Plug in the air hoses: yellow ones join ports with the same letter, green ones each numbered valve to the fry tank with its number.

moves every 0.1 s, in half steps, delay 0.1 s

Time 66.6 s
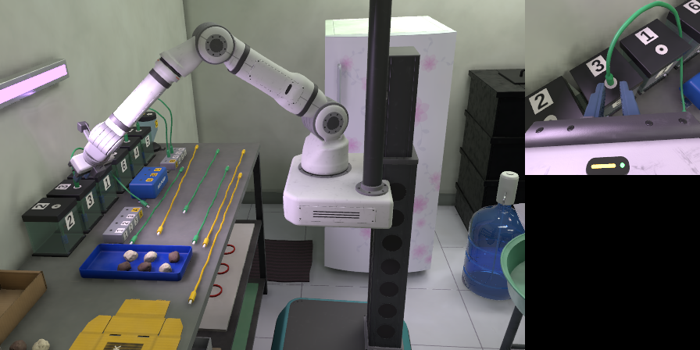C524 R360638569442568545561500579021e467544566

R543524519475506470500
R545526520475504470500
R544528523475504470500
R541532526473504470500
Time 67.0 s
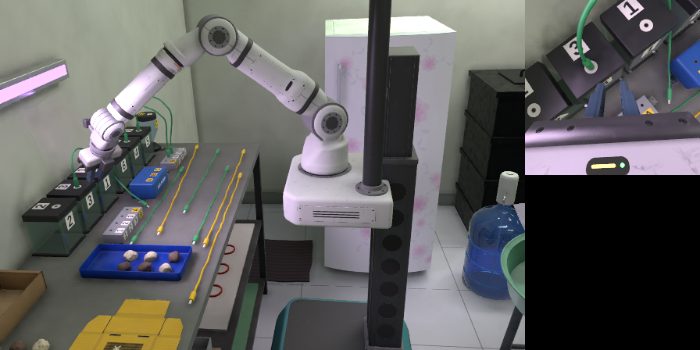C524 R370643573461586533564500577021e468540573

R537536529473504470500
R538540531473504470500
R541544528473502470500
R545546527473502470500
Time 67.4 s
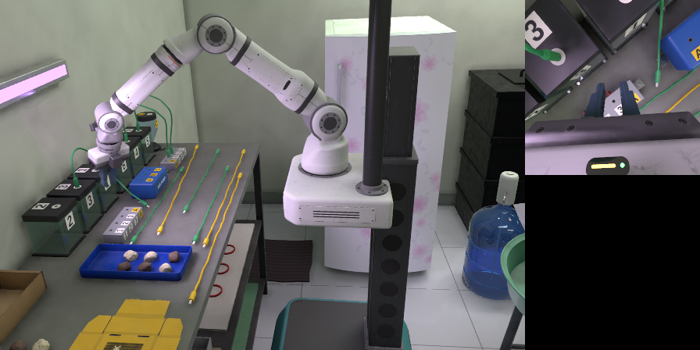C524 R378650579481597517567500575021e466542581

R551548525473502470500
R553548525473502470500
R549544528473502470500
R541538534473500470500
